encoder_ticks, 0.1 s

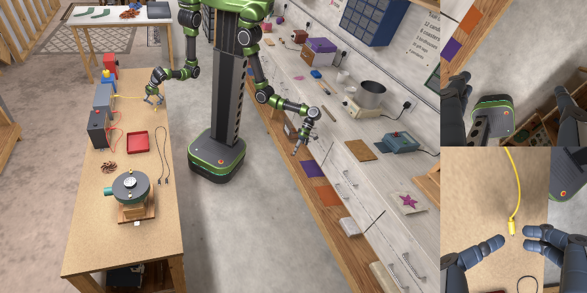R joints 2 -6 122 -23 -86 -137, 454 -261 889, 2 9 -100, -68 73 5, 24, tips 0 -21 130, 12 20 130, -12 20 131. L joints 84 22 78 44 -96 92, 226 740 848, 8 6 -100, 99 -15 7, 126, tips 0 75 145, 12 -74 147, -12 -74 147. Torso joints 638. Base. Camera 1495 877 1972, -62 -35 -70, -53 84 5
2066,1975,3431,1785,1074,488,24,0,-21,130,12,20,130,-12,20,131,2998,2298,2931,2551,961,3100,126,0,75,145,12,-74,147,-12,-74,147,638,0,0,2048

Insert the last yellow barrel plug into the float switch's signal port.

2068,1970,3416,1786,1094,495,24,0,-22,129,12,20,130,-12,20,130,2998,2298,2931,2551,961,3100,126,0,75,145,12,-74,147,-12,-74,147,638,0,0,2048
